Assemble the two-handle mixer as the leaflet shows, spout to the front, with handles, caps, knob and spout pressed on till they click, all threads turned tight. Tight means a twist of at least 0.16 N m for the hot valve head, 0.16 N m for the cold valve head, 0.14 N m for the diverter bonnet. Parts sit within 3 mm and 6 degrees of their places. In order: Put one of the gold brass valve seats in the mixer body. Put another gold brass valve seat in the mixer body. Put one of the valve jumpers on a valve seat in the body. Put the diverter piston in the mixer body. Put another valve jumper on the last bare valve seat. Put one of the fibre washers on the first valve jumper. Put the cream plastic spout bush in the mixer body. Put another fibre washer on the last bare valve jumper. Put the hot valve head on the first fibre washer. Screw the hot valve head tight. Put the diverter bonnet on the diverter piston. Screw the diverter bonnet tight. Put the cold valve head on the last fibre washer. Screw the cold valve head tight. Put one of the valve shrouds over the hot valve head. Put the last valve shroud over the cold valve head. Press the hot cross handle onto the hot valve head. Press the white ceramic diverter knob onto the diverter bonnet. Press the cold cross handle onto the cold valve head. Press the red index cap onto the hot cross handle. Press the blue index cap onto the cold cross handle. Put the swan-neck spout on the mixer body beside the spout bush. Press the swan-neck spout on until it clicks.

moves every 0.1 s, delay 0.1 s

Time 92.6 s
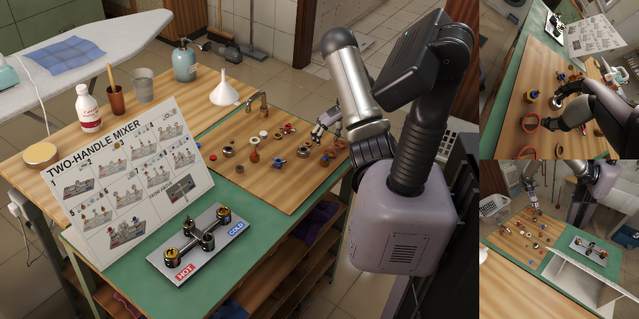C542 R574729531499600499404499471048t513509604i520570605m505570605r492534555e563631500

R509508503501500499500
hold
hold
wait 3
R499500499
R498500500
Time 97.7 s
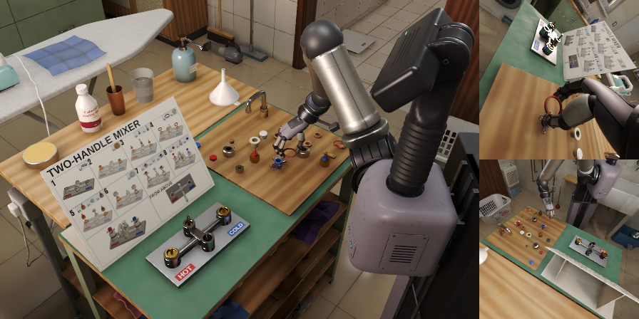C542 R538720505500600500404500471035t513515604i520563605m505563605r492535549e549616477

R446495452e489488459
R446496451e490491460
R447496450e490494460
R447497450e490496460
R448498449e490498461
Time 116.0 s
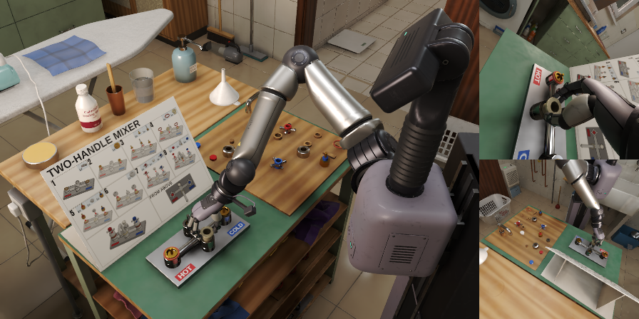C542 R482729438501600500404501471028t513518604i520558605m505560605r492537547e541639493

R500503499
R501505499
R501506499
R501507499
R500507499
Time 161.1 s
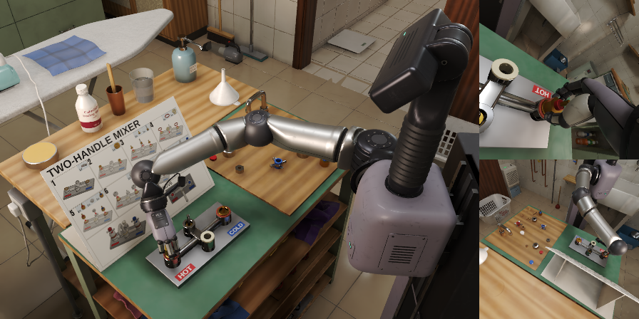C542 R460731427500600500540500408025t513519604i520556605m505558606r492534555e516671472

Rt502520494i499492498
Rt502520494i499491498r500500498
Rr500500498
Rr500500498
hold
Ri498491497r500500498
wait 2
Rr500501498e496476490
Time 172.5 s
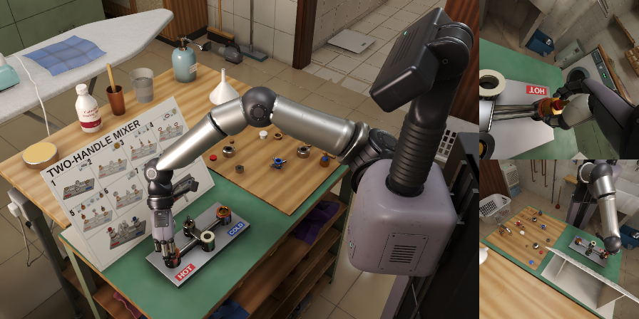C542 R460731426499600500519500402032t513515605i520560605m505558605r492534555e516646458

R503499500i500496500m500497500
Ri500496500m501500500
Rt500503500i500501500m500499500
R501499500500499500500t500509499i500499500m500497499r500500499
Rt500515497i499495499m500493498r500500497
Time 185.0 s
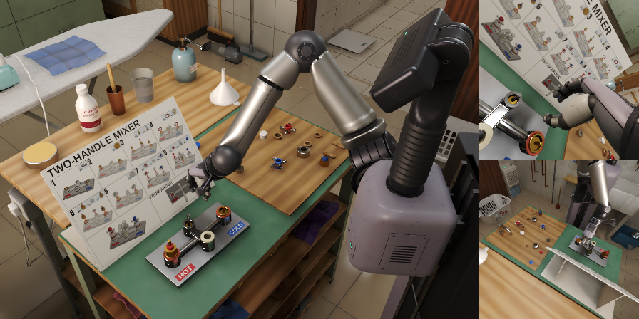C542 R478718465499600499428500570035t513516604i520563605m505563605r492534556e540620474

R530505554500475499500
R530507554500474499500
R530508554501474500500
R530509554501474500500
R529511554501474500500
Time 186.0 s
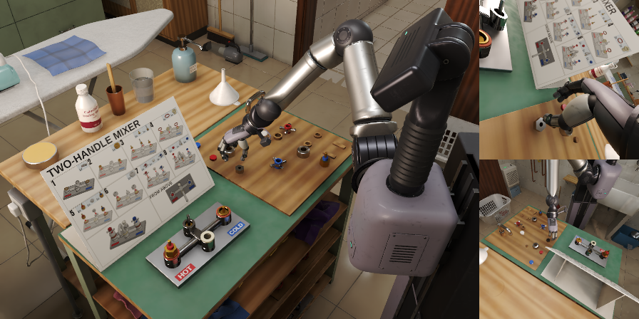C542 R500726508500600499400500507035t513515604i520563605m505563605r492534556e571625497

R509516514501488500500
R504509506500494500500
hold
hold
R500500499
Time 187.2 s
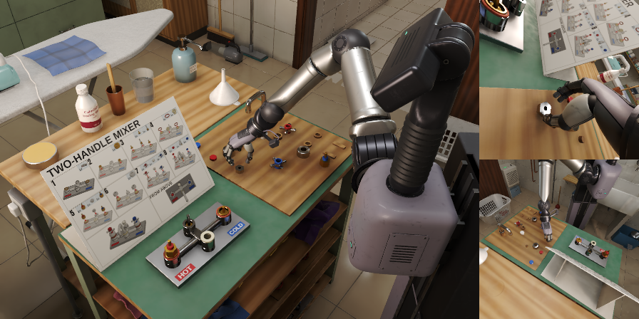C542 R503735513500600500400500494035t513515604i520563605m505563605r492534556e572636504

R500515499500501500500
R500509499
hold
hold
Rt500504500i500497500m500496500
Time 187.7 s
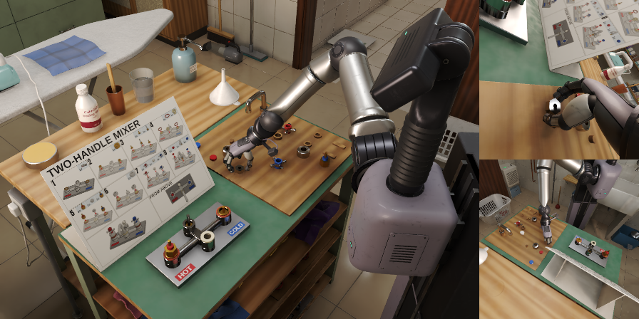C542 R503743513500600500400500496035t513515604i520563605m505563605r492534556e572642507

Rt500505500i500496500m500495500
R500499499
Rt500504500i500496500m500495500
Rt500503500i500496500m500495500
Rt500503500i500496500m500495500
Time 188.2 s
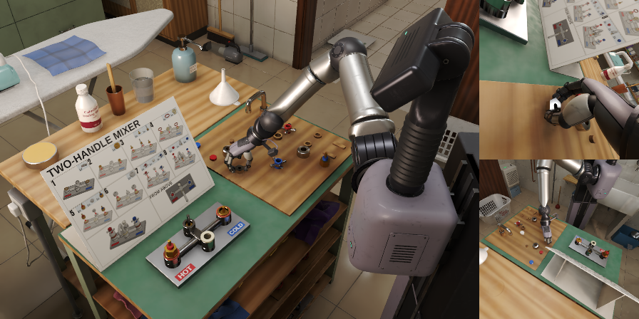C542 R503743513500600500400500496026t513520604i520559605m505559605r492534556e572642507

Rt500499500i500496500m500501500
Rt500505499i500499500m500498499r500500499
Rt501511498i499497499m500496498r500500497
Rt501516496i499496498m500493497
Rt501514496i499495498
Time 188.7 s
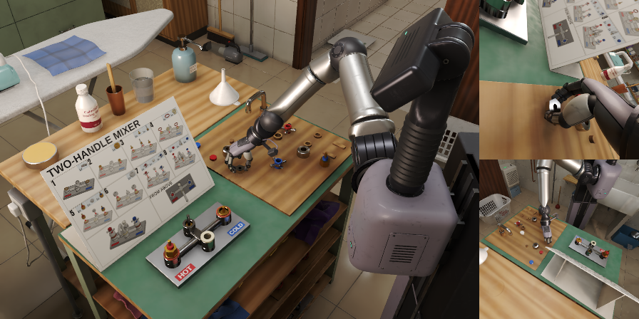C542 R503743513500600500400500496023t513521604i520556605m505556605r492534555e572642507

Rt501514496i499493498m499492497r500500498
Rr500500498
Rr500500498
Rm500492498r500500498
hold
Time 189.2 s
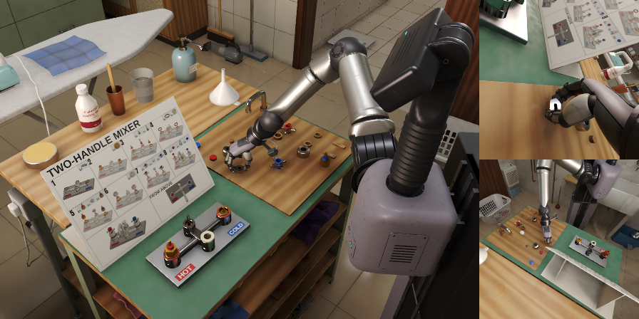C542 R503743513500600500400500496021t513522604i520556605m505556605r492534552e572642507

Rr500500498
R500497499
R500484498r500501498
R498470496500499500500
R495461490500492500500e491465480
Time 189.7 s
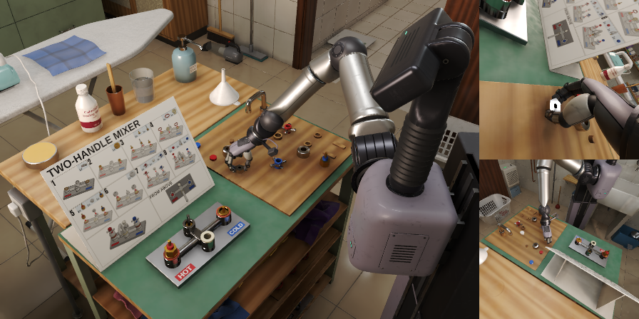C542 R503742513500600500400500496021t513522604i520556605m505556606r492534549e572641507

R491460482500485500500e486464476
R487463475500479500500t500513497r500501499e482469476
R484468469500477500500e481475478
R482474465500476500500e480481481
R481478462500475500500
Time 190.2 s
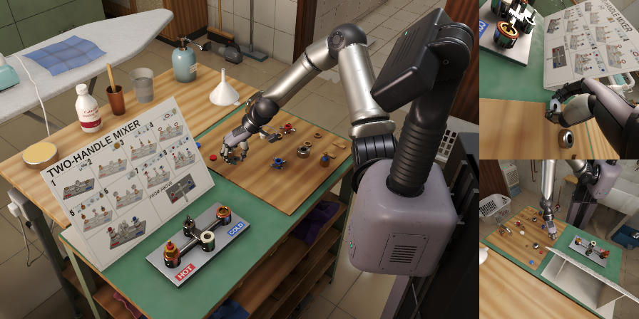C542 R500729508500600500402500480021t513522604i519556605m505556606r492536548e567628499

R480481460500475500500
R479484459500475500500
R479486459500475500500
R479488459500475500500
R479490458499475500500
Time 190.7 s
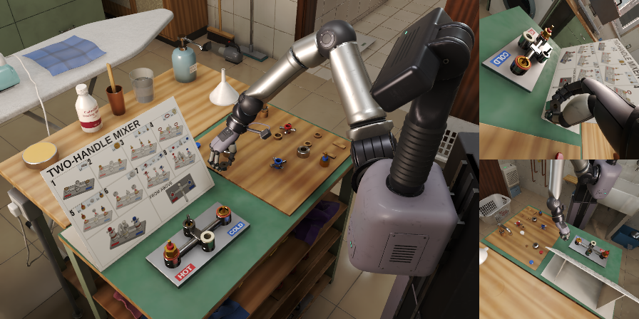C542 R491720492500600501416500446021t513522604i519556605m505556605r492536547e559623492

R479491457499475500500
R478492457500476500500
R478493457500476500500
R478495457500476500500e470506482
R478496457500475500500e469508481
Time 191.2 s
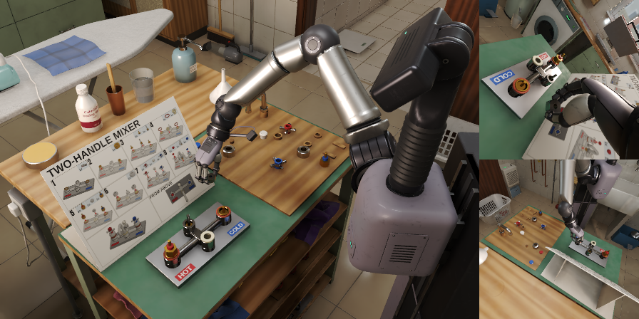C542 R482717475500600501439501421021t513522604i519556605m505556605r492536547e549624487

R478497457500475500500e469509480
R479498457499475501500e469511480
R480500460499476500500e470513480
R482501464499476500500
R486502471500479500500
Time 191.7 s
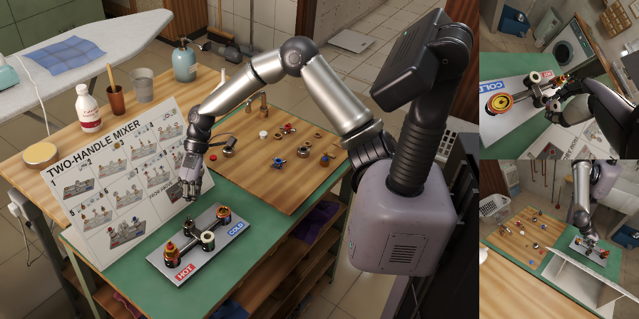C542 R474716461500600500466500406021t513522604i519556605m505556605r492536547e536627479

R490503477500482501500
R494502486500488501500
R497501492
hold
hold
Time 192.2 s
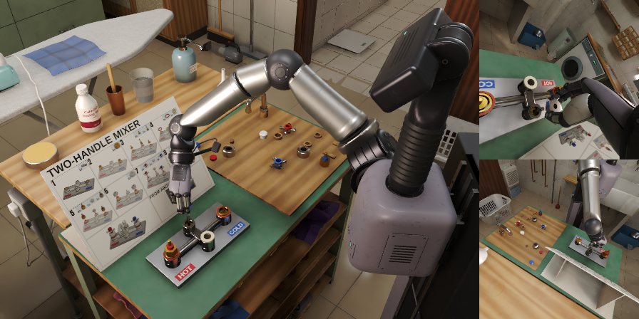C542 R469717451500600500490500400021t513522604i519556605m505556605r492536547e529632474

hold
Rt500514496i500495499
hold
hold
R502499499
hold
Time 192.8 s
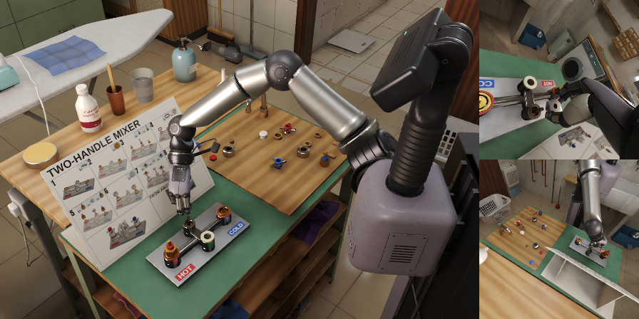C542 R469718451500600500491500400021t513522604i520556605m505556606r492536547e529632474

hold
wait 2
R500500499
R501502499
R501504499
R501506499
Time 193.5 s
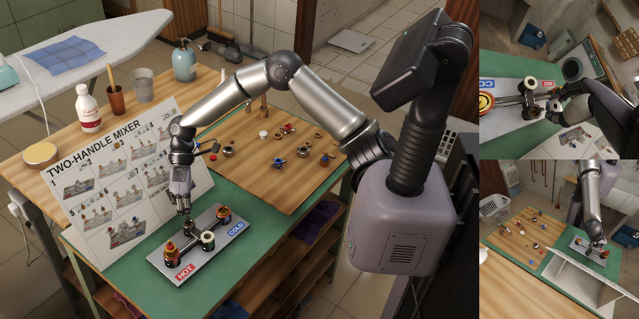C542 R469718451500600500491500400021t513522604i520556605m505556606r492536547e529632474

R501507499
R501507499
R501507499
R501507499
R501505499
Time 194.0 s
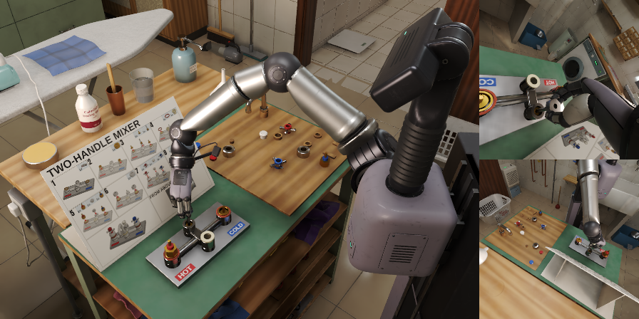C542 R469721451500600500491500400021t513522604i520556605m505556606r492536547e528634475

R501504499
hold
R501502499
hold
R501502499
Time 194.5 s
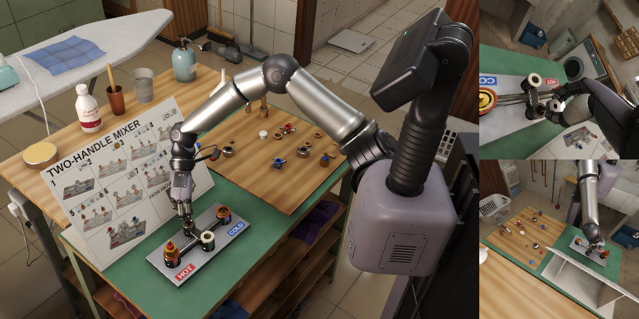C542 R469723451500600500491500400021t513522604i520556605m505556606r492536547e528635475

hold
R500502499t501514496i499494499m499492497
R500503499
R500504499
R501506499
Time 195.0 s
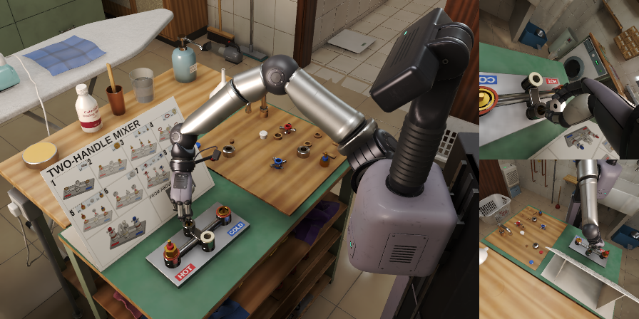C542 R469724451500600500491500400021t513522604i520556605m505556606r492536547e527635475

R501506499
R501507499
R500507499
R500507499
R500507498
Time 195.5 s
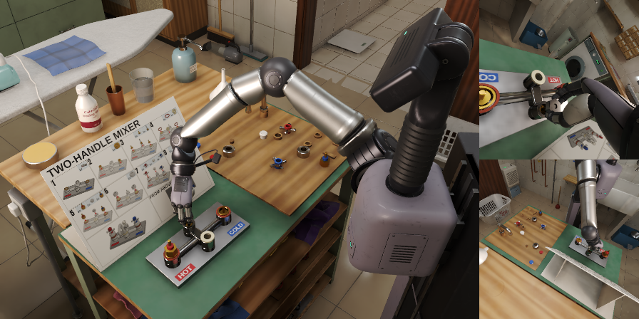C542 R469727451500600500491500400021t513522604i520556605m505556606r492536547e526637475

R501507498
R501506499
R501505499
R500504499
R500503499
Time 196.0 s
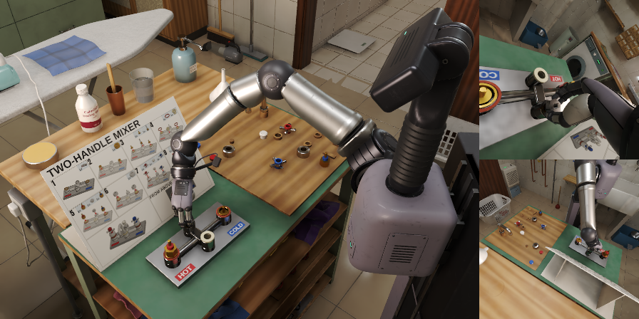C542 R469730450500600500491500400021t513522604i520556605m505556606r492536547e525639476

R500503499
hold
R501501499
hold
hold
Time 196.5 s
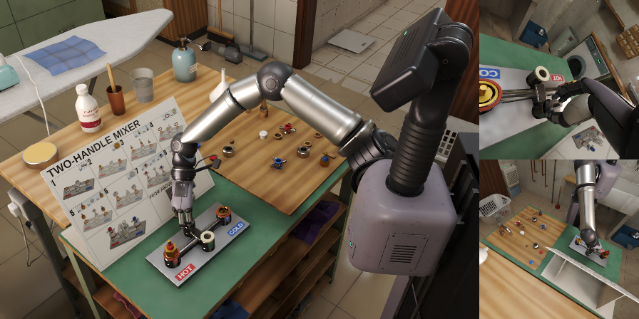C542 R469731450500600500491500400021t513522604i520556605m505556606r492536547e525640476

R500499499500521500500t501516495i499493497m500491496
R500499499500542500500t501519494i499491497m500490496
R500499499500559500500t501520494e521476509
R500499499500566500500i499492498
R500499499500568499500
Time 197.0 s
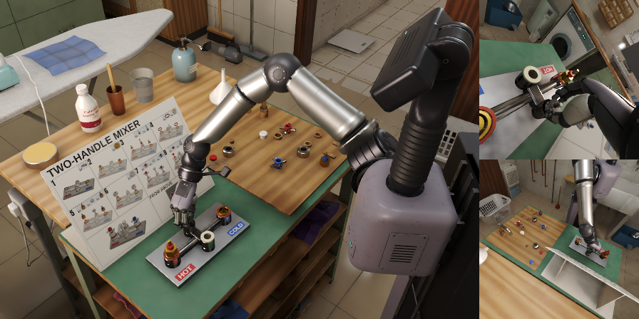C542 R469731450499600500450500413021t513521604i520555605m505555605r492536547e529636478

R500499499500569499500
R501500500500569499500
R501499500500569500500e503507510
R501499500500569500500
R501499500501569500500
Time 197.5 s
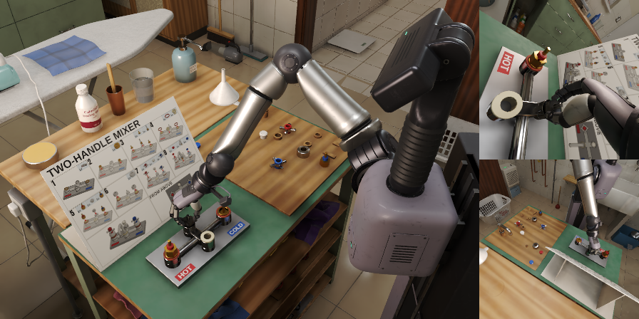C542 R469731450500600499401500489021t512521605i520554605m505555605r492536547e534632481

R501499500501569500500e477506473
R501499499501569500500
R501499499501569500500
R501499499501569500500
R501499499501569500500
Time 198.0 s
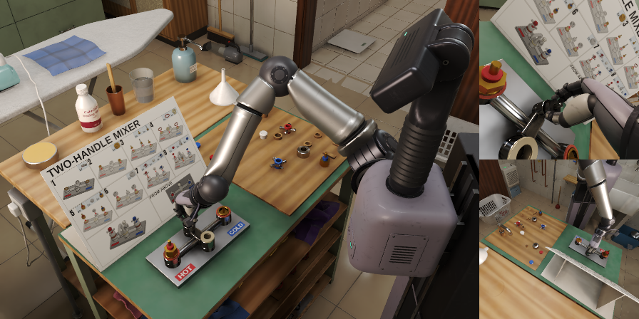C542 R469731451500600499433501574021t512521605i520554605m505555605r492536547e526635472

R502500499500569500500
R502500498500570500500t503521493
R501499498500570500500
R501499498500569500500
R501500498500565500500t502516496i499495499m500493498
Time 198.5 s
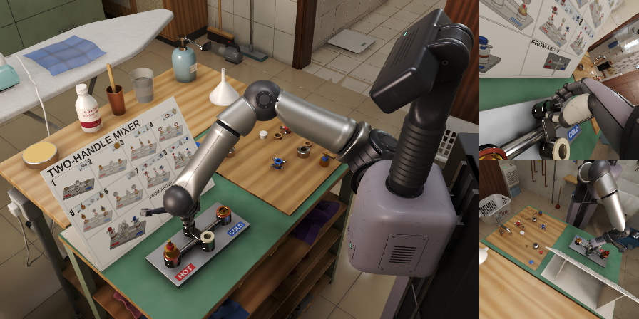C542 R469731451500600500521500598021t512522604i520554605m505555605r492536547e518643461

R501500498500546500500t501505499i500498499m500497499
R501499498500524500500t500499500i500501500m500501500
R501499498500507500500t500497500i500502500m500502500
R500500498500496500500t500496500i500503500m500503500
R500500499500475500500t500496500i500504500m500503500
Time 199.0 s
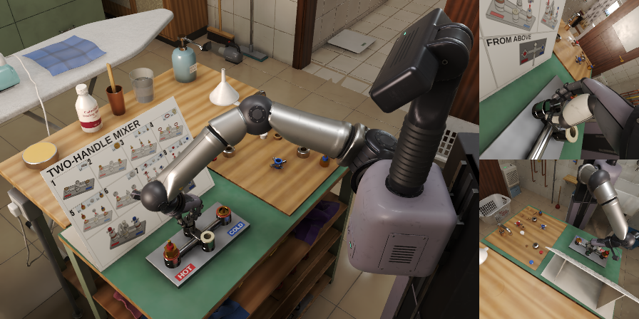C542 R470731451500600500564500577024t512520605i520556605m505557606r492536547e514651458

R500499499500453500500t500496500i500505500m500505500r500499504
R501499500500436500500t501498500
R501498499500428500500r500499504
R501499498500425500500r500499504
R501499498500424500500r500499504
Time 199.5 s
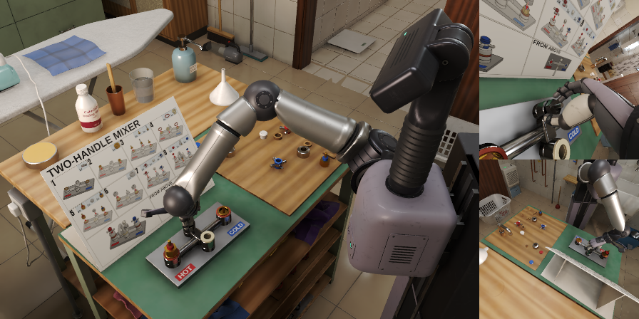C542 R469732451500600500510500599034t512516604i520562605m505563606r492535551e517643461

R501499497500424500500
R502499497500423500500r500500502
R503499497500423500500
R503499497500423500500
R502499498500424500500
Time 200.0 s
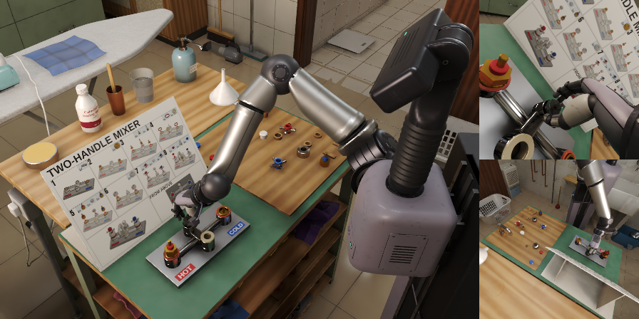C542 R469732451501600500413501550034t513516604i520562605m505563606r492534555e527635474

R502499498500424501500
R501499499500424501500
R501499500499424501500
R501498501500424500500
R502499501500424500500
